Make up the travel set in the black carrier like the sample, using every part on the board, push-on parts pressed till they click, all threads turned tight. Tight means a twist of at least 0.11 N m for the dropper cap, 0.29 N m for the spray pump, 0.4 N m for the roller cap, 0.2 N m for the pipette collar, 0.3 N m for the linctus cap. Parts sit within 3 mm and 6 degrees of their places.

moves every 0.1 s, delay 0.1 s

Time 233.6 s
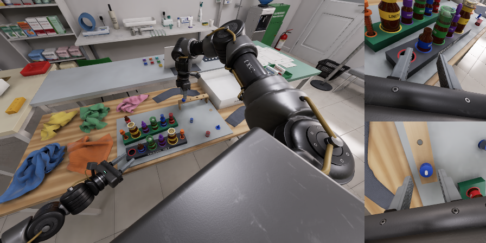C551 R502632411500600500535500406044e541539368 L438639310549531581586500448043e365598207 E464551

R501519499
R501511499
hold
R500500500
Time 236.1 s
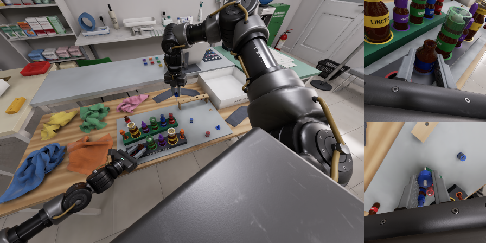C551 R491613392500600501598500478024e542523365 L448645326550531581585500448032e374606223 E464551

R480500470499453500500e491499499
R480500470500453500500e489495497
R480499470500453500500e486491495
R479499469499452500500e484490494
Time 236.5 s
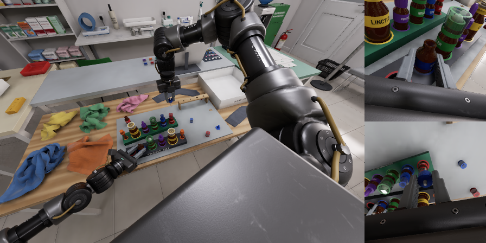C551 R482614380500600501590499544024e538521364 L447645326549531581585500448032e374606223 E464551

R480500469499452500500e482490493
R480500470500452500500
R480500470500452500500e483498495
R480500469499453500500e483501496
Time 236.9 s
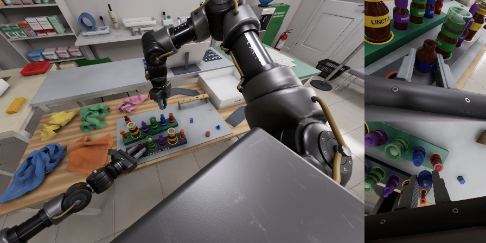C551 R474613367501600501542499591024e530516361 L447645326549531581585500448032e374606223 E464551

R481500470499453500500e481497494
R480499470500452500500e478492490
R480500470500452500500e476491488
R480500469499452500500
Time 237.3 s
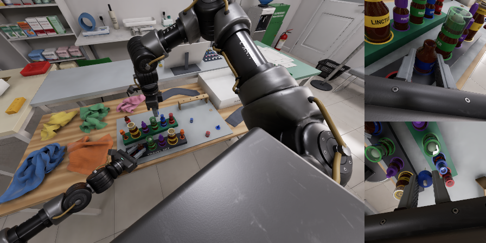C551 R466613355500600501475500597024e522515358 L447645326549531581585500448032e374606223 E464551

R481500470499453500500
R480500470500453500500
R480500470500453500500
R480499469500452500500
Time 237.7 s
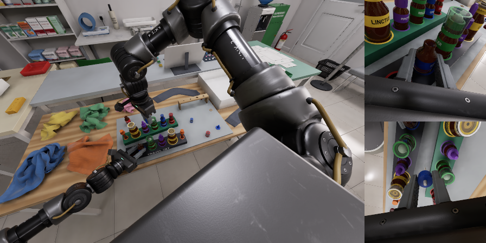C551 R457614341501600500415500553024e509512350 L447645326549531581585500448032e374606223 E464551

R481500470499452500500
R482502472499453500500e475493480
R483505475499455500500
R486511479500464500500
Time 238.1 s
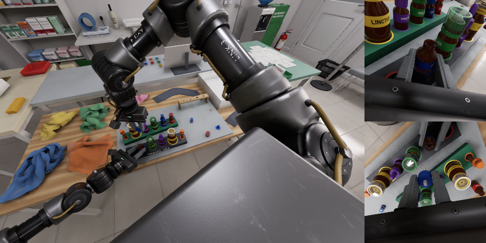C551 R450614330501600500400501497024e501510345 L447645326549531581585500448032e374606223 E464551

R490516484500476501500
R494522491500488501500
R498523496
R499516498
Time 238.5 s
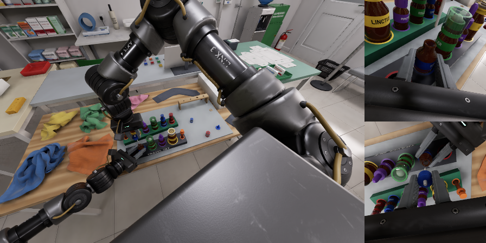C551 R447623324500600500406500467024e493514341 L447645326549531581585500448032e374606223 E464551

hold
R500500500
hold
hold
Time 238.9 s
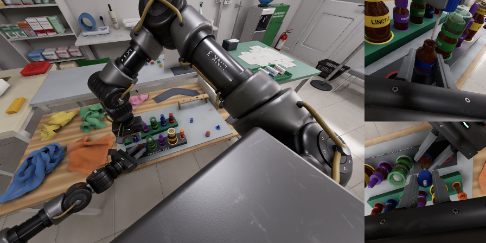C551 R446624324500600500406500467024e492515341 L447645326549531581585500448032e374606223 E464551

R500501500
R500503500
R500505500
R500506500
R500507500
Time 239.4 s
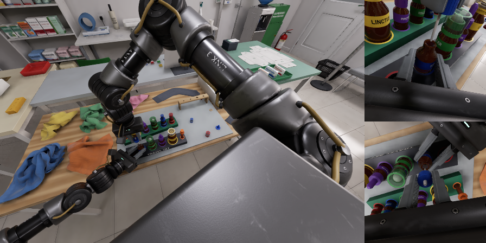C551 R446626324500600500406500467024e492517341 L447645326549531581585500448032e374606223 E464551

R501507500
R501506500
R500505500
R500506500
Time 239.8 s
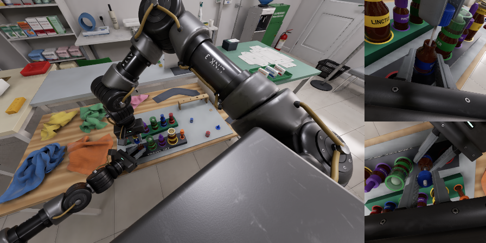C551 R446628324500600500406500467024e491518341 L447645326549531581585500448032e374606223 E464551

R500506500
R500506500
R500506500
R500506500
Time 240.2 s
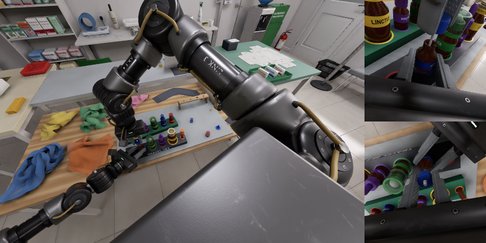C551 R446631324500600500406500467024e491520342 L447645326549531581585500448032e374606223 E464551

R500506499
R500505499
R500506500
R500506500
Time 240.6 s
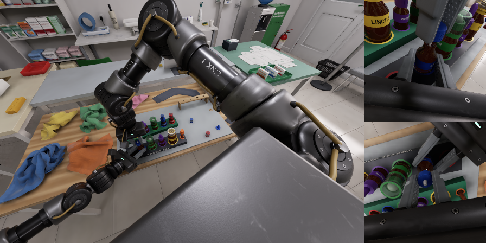C551 R446633324500600500406500467024e490523342 L447645326549531581585500448032e374606223 E464551

R500506500
R500506500
R500506500
R500506500
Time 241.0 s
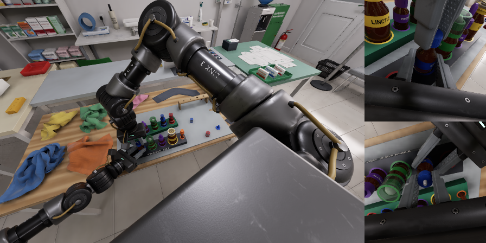C551 R446636324500600500406500467024e489525342 L447645326549531581585500448032e374606223 E464551

R501506500
R501506500
R500504500
R500500500
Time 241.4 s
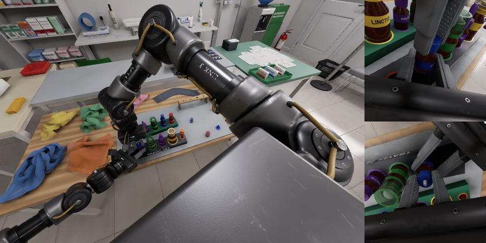C551 R446638324500600500406500467024e489526342 L447645326549531581586500448032e374606223 E464551

hold
hold
hold
hold
hold
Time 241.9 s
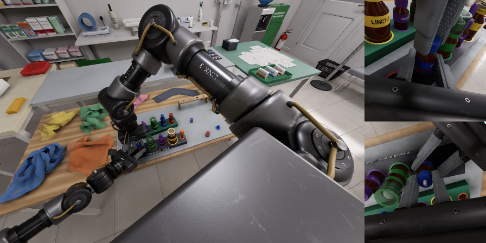C551 R446638324500600500406500467024e489526342 L447645326549531581586500448032e374606223 E464551

R500500500500521499500
R500500500500543500500
R500500500500555500500
R500500500500556500500
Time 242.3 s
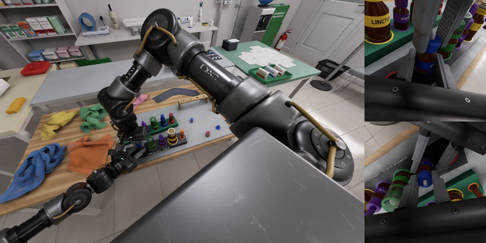C551 R446638324500600500401500515024e490529344 L447645326550531581585500448032e374606223 E464551

R500500500500555500500
R500500500500555500500
R500500500500556500500e503511505
R500501500500556500500
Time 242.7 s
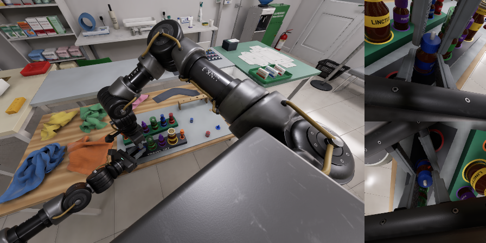C551 R446638324500600500433500574024e492533347 L447645326549531581585500448032e374606223 E464551

R500500500500555500500
R500500500500555500500
R500500500500556500500
R500500500500556500500e503509503
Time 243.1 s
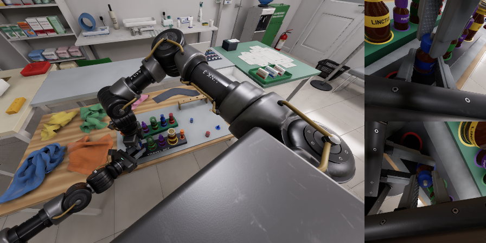C551 R446638324500600500515500599024e494540349 L447646326549531581585500448032e374606223 E464551

R500500500501555500500
R500500500501555500500
R500500500501555501500e503509503
R500501500500555501500e501501501
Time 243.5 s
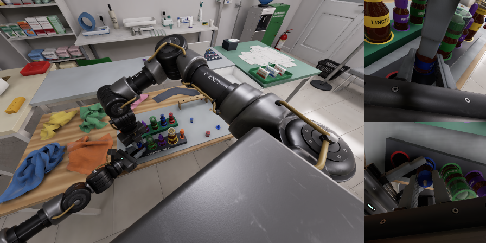C551 R446637324500600500580500560024e495543351 L447645326549530581585500448032e374606223 E464551

R500500500500555500500
R500500500501555500500e499500500
R500501499501555500500e499498499
R500500500501555500500
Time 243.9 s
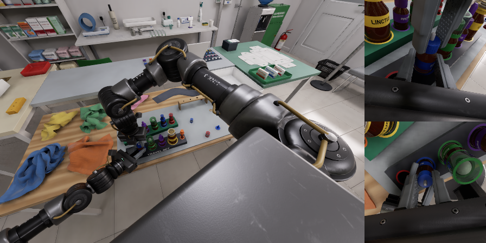C551 R446639324500600500599500487024e494544350 L447646326549530581585500448032e374606223 E464551

R500500500501556500500e499500499
R500500500501555500500e500500501
R500500500501555500500e499497500
R500501500501555500500e499498500
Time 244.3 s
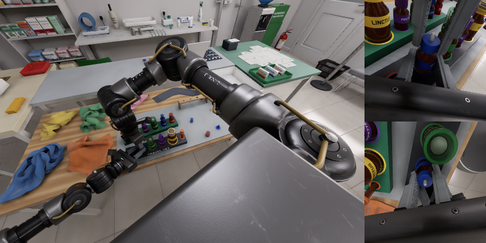C551 R446638324500600500568500427024e495544350 L447645326550530581585500448032e374606223 E464551

R500500500501556500500
R500500500501555500500e499499499
R500500500501555501500e501498501
R500500500500552500510
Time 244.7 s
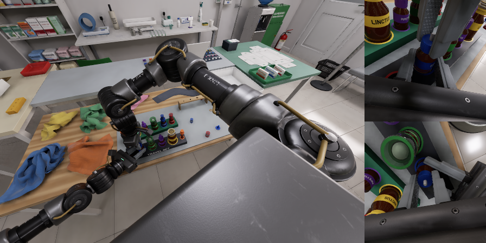C551 R446638324500600500487500401024e494543351 L447645326549530582585500448032e374606223 E464551

R500500500500534500508
R500501501500514500500
hold
R500500500500497500500
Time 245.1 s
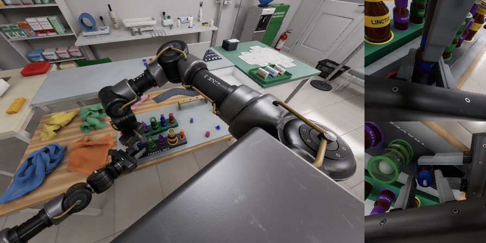C551 R446639324500600500458500409032e495546351 L447646326549531581585500448032e374606223 E464551

R500500499500478500500e497492497
R500500500500457500500
R500499500500445500500
R500499499500444500500
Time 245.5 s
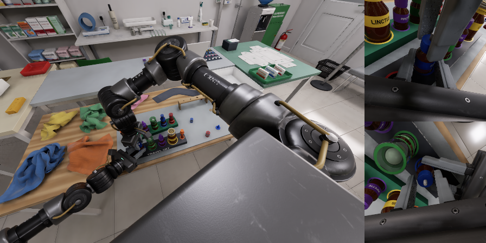C551 R446638324501600500506500400032e494542350 L447645326549531581585500448032e374606223 E464551

R500500500500443500500e497486496
R500500500500443500500
R500499500500443500500
R500499500500443500500
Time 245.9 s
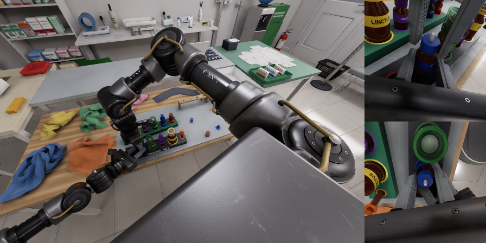C551 R446638324501600500576500435032e493537348 L447645326549531581585500448032e374606223 E464551

R500500500500443500500e495487494
R501500500500443500500
R500500499500443500500
R500500500500443500500e496486493
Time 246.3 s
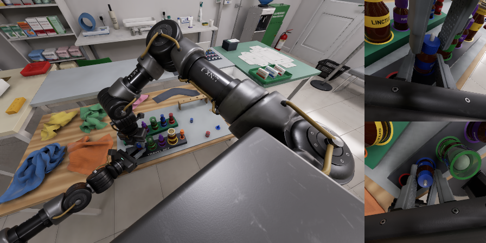C551 R446639324500600500600500510032e491532346 L447646326549531581585500448032e374606223 E464551

R500500500499443500500
R501499500500444500500e498492496
R501500500500444500500
R500500500500443500500e499497498
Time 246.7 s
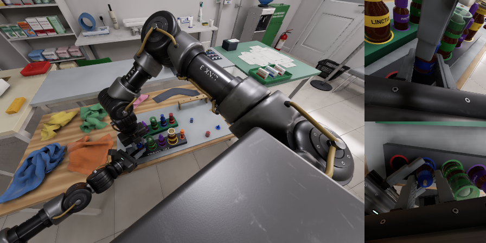C551 R446638324500600500562500578032e489528343 L447645326549531581585500448032e374606223 E464551

R500500500500443500500e500500500
R499499500500443500500e501500501
R500500500500443500500e501500501
R500500500500443500500e500500500
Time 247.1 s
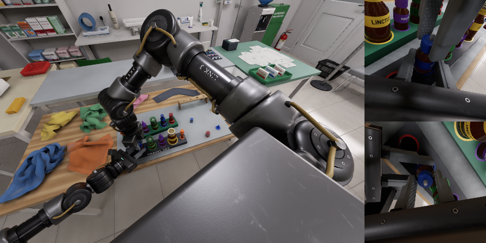C551 R446638324500600500496500600032e489528343 L447645326549531581585500448032e374606223 E464551

R500500500500444500500e500503501
R500500500500447500500
R501500500500465499500
hold
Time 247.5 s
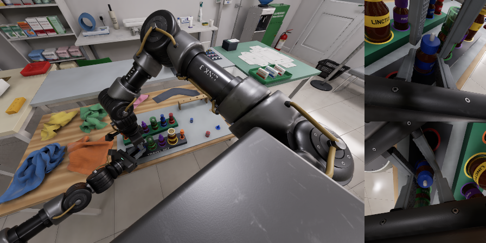C551 R446639324500600500427500568032e489528343 L447646326549531581585500448032e374606223 E464551

R500499499500498500500
R500500500
R500500500499500500482
hold
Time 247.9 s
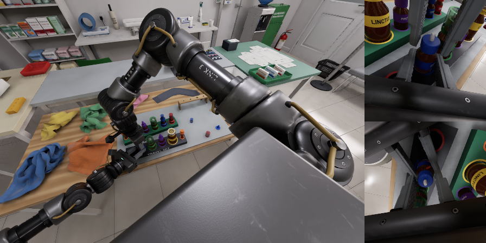C551 R446638324500600500425500566032e489528343 L447646326549531581585500448032e374606223 E464551

R500500500500500500500
hold
hold
hold
R500500500500511500500
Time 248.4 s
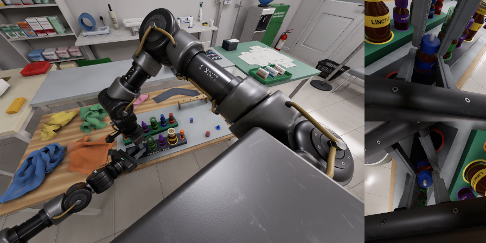C551 R446638324500600500425500566024e489528343 L447646326549531581585500448032e374606223 E464551

R500500500500532500500
R500500500500548500500
R500500500501552500500
R500500500501553500500
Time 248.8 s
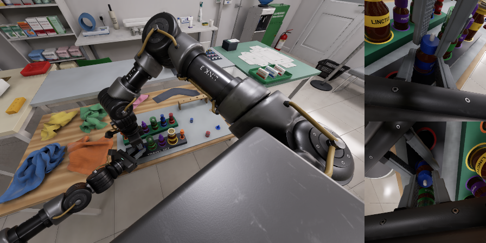C551 R446638324501600500455501589024e490530345 L447645326549531581585500448032e374606223 E464551

R500500500501554500500e504511506
R500501500500554500500
R500501500501553500500
R500500500501553500500e503510504
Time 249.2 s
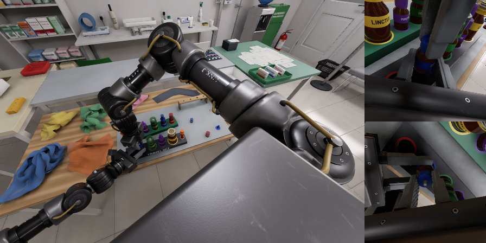C551 R446639324501600500537500593024e492537348 L447646326549531581585500448032e374606223 E464551

R500500500501554500500
R500500500501553500500
R500500500501553500500
R500501500500554500500e503510504
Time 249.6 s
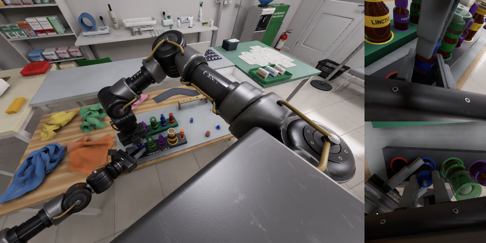C551 R446638324500600500591500542024e494542350 L447645326550530581585500448032e374606223 E464551

R500501500500553500500
R500500500501553500500e500505500
R500501500501553500500e499500499
R500500500500553500500
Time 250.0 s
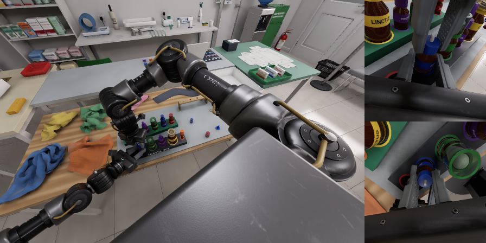C551 R446639324500600500597500476024e494544351 L447646326549530581585500448032e374606223 E464551

R500500500500553500500e500500500
R501501500500551500500e499498499
R500500500500545500500
R500500500500538500500
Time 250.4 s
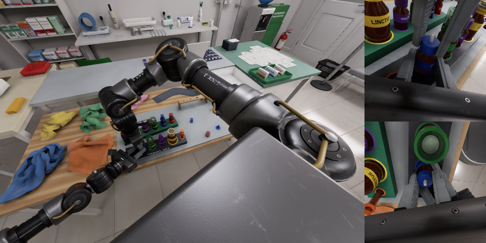C551 R446639324500600500556500417024e494544351 L447645326549531581585500448032e374606223 E464551

R500500500500530500500e501503501
R500500500500523500500e498494498
R500500500500517500500
R500500500500511500500
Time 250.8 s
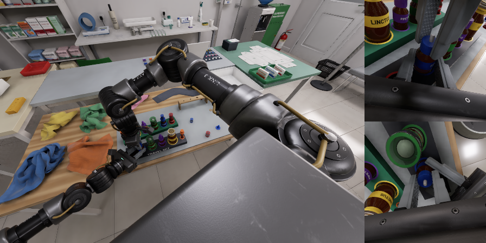C551 R446639324500600500512500401024e494544350 L447646326550531581585500447032e374606223 E464551

R500500500500506500500
hold
hold
R500500500501501500512 L500500500500498500510
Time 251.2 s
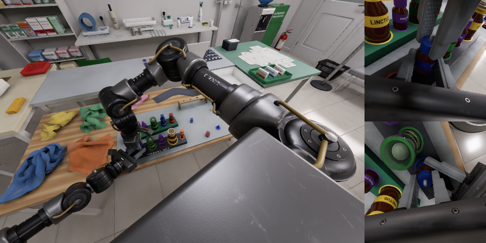C551 R446639324500600500506500400024e495544351 L448646326551531581585500447032e374606223 E464551

hold
hold
R500500500500502500500
R500498500
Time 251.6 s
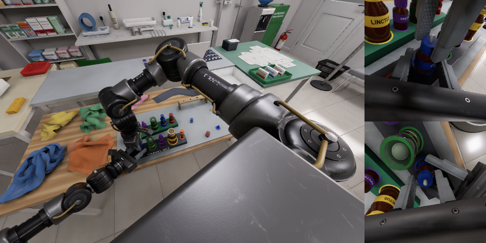C551 R446639324500600500506500400036e494544351 L448646326550531581585500448042e374606223 E464551

R500486500e501486499
R501472500500500500495
R506463502e508470501
R513461505500503500500e515462503 L499499498
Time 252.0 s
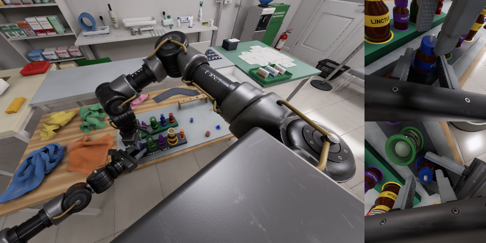C551 R447631324500600500505500400036e496535351 L448645326549531581586500448042e374606223 E464551

R527471510500510500500e526469510 L494496490
R540484514500516500500e537483518 L489493481
R552493518500520500500e548494524 L484490475
R559498521500522499500e555499525 L483489472
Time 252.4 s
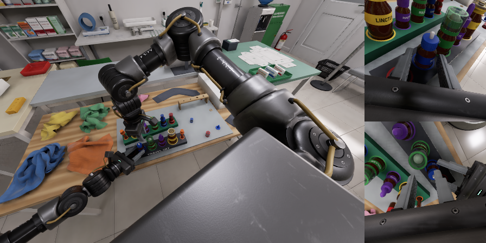C551 R459621329500600500489500401031e511527357 L444644321549531582586500449042e370603216 E464551

R562500523499524499500e561500523 L483489472
R563500523500524500500 L485491476
R562499522500523500500 L492495486
R563500522500523499500 L497498495
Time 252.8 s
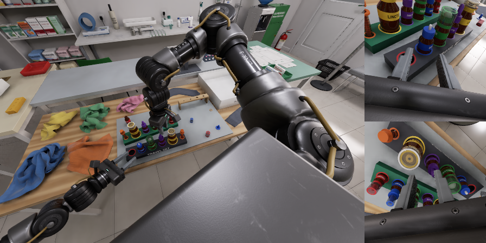C551 R481621337500600500460500408031e530527364 L438640311549531582586500449042e366599208 E464551

R563500523500523499500
R563500523500523499500e572505499
R562499522500523500500e573505492
R562499522500523500500e573507486
